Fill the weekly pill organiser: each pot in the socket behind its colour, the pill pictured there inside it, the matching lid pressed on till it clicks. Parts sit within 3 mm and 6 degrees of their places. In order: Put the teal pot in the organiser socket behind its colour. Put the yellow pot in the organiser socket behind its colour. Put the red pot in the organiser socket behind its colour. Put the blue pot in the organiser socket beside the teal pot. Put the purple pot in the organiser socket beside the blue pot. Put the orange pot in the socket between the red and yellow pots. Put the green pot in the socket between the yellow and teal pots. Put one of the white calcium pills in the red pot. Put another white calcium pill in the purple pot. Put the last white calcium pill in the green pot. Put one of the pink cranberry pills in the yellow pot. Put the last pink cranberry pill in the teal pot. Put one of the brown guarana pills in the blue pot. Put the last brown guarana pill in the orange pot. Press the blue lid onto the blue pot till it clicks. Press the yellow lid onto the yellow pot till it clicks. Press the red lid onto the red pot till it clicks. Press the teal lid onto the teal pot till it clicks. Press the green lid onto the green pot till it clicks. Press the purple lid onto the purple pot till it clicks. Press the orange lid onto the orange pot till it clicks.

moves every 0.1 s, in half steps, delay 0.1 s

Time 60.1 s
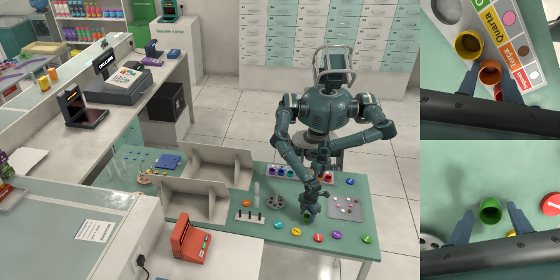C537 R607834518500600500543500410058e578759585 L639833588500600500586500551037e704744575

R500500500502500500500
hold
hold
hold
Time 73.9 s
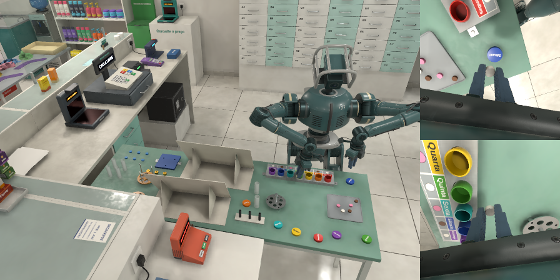C537 R608821581481598498507500400017e551734604 L678808583501600500580499561017e745729586

R421502557500534502500e413552584 L406552508
R421504557500536502500e422556593 L414550506
R423506555502534500500e431554605 L436550504
R428508551502532500500e447554603 L462542501
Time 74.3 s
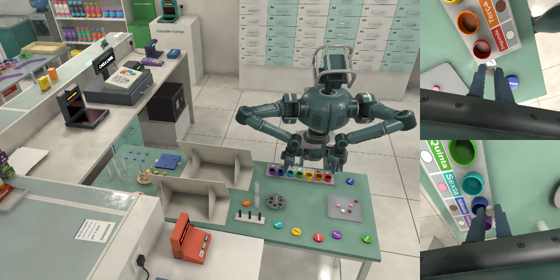C537 R588821594482598504478500402017e534743622 L656820584501600500580499561017e723734577

R445518537500524502500e463544580 L484526501
R466526523500516502500e482532546 L496510500
R485518511
hold
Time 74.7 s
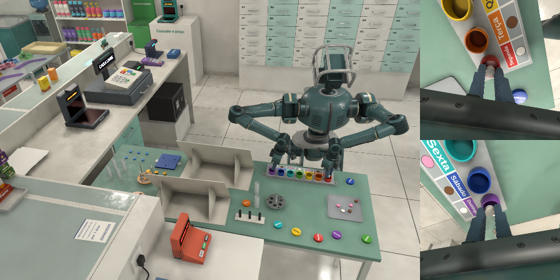C537 R576825602483598507460500408017e525753640 L651826585500600500579500561017e717738575

R500500500500500500500
R500500498
hold
R498506498 L500506500
